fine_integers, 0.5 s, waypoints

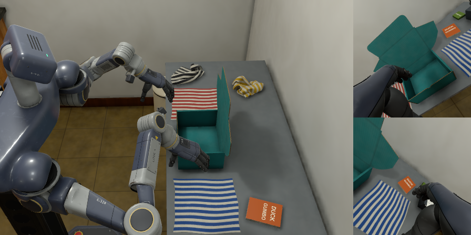R 493 -6 1077, 0 0 -100, 100 1 0, 96, tips 15 -11 123, 21 104 124, 4 105 125, -12 105 122, -28 104 103. L 380 314 1096, 0 0 -100, -100 1 0, 96, tips 15 11 123, 21 -104 124, 4 -105 125, -12 -105 122, -28 -103 103. Base. Camera 443 -788 2044, 1 72 -69, 100 -2 0
49323,-564,107655,-22147,-22278,60,9600,1504,-1073,12328,2109,10439,12448,395,10497,12529,-1250,10499,12169,-2808,10374,10258,38035,31416,109636,22125,-22238,14,9600,1519,1076,12328,2104,-10441,12447,401,-10487,12526,-1246,-10522,12161,-2801,-10302,10272,0,0,0

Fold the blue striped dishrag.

49050,-3399,105393,-22212,-22210,48,8332,1517,-296,12445,2101,9653,12561,399,9836,12553,-1245,9729,12170,-2809,10068,10360,39559,23417,107114,22185,-22197,-6,8543,1532,398,12445,2096,-9754,12560,404,-10077,12525,-1243,-9703,12160,-2811,-9992,10462,16,6,0
